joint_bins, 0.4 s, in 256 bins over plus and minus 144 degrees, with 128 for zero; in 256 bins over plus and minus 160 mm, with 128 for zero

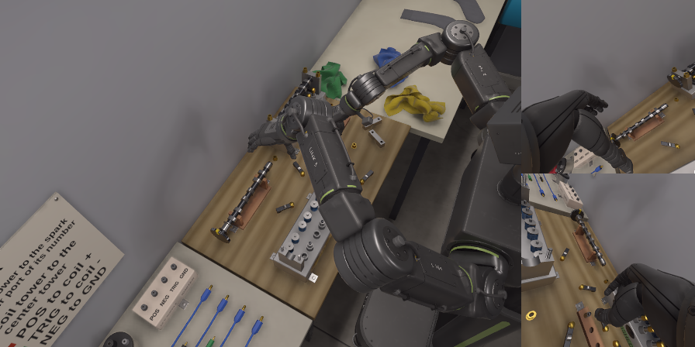R joints 109 56 -106 118 77 -56 42, 506 -156 175, -2 1 -100, 90 44 -1, 14, tips 12 20 104, 13 58 105, 5 36 62, -8 34 56, -18 33 50. L joints 140 24 -119 87 104 -68 57, 565 86 374, 0 0 -100, -100 0 0, 81, tips 13 10 103, 18 -89 104, 3 -90 105, -11 -90 102, -24 -88 86. Torso joints 696. Base. Camera 275 560 1108, 33 -45 -83, -88 -46 -10

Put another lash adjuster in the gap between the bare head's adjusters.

122 135 127 123 129 134 114 45 128 128 128 128 128 128 128 128 128 128 128 128 128 128 128 128 128 128 128 128 128 128 255 128 128 128 128 128 128 128 128 128 128 128 128 128 128 128 128 128 128 128
